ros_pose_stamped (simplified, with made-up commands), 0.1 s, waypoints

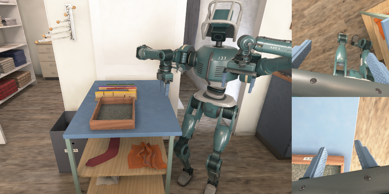R 433 -139 235, 1 0 -100, 55 84 0, 55. L 356 216 324, 0 0 -100, 0 -100 0, 110. Base. Camera 1282 389 650, -72 -56 -41, -62 79 1
right_pose: {position: {x: 0.4334, y: -0.1389, z: 0.2347}, orientation: {x: 0.286, y: 0.958, z: 0.002, w: 0.002}}
right_gripper: {position: 0.0555}
left_pose: {position: {x: 0.3563, y: 0.2159, z: 0.3243}, orientation: {x: 1.000, y: 0.002, z: 0.000, w: 0.001}}
left_gripper: {position: 0.1100}
base: {forward: 0.0000, left: 0.0000, turn_left: 0.000}

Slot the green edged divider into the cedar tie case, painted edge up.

right_pose: {position: {x: 0.4169, y: -0.1873, z: 0.2269}, orientation: {x: 0.418, y: 0.908, z: 0.002, w: 0.002}}
right_gripper: {position: 0.0260}
left_pose: {position: {x: 0.3563, y: 0.2159, z: 0.3244}, orientation: {x: 1.000, y: 0.002, z: 0.000, w: 0.001}}
base: {forward: 0.0001, left: -0.0001, turn_left: 0.000}
